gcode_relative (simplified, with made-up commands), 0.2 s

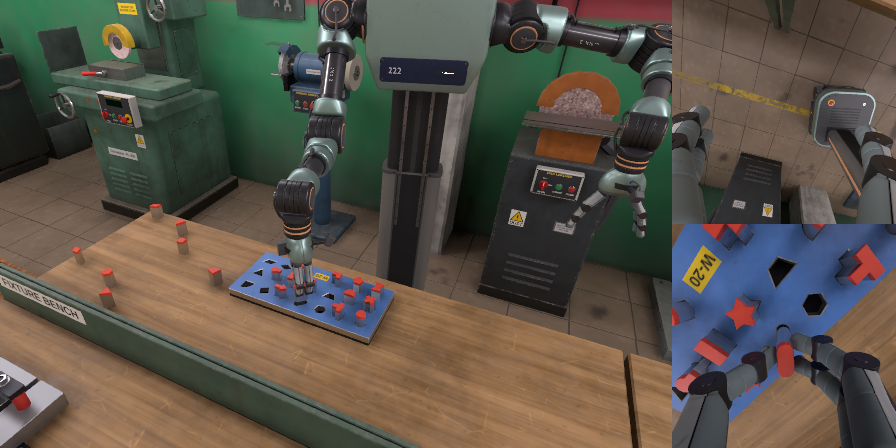R 596 -223 73, 3 1 -100, 86 51 3, 9, tips 0 -13 145, 12 13 146, -12 13 146. L 369 466 189, 0 0 -100, 0 -100 0, 126, tips 0 75 145, 12 -74 147, -12 -74 147. Base. Camera 1337 8 730, -83 -16 -53, -20 98 0

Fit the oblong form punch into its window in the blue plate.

T1 G91 G1 X0.4 Y-1.0 Z-4.9 A-0.2 B-0.2 C0.0 S0.0
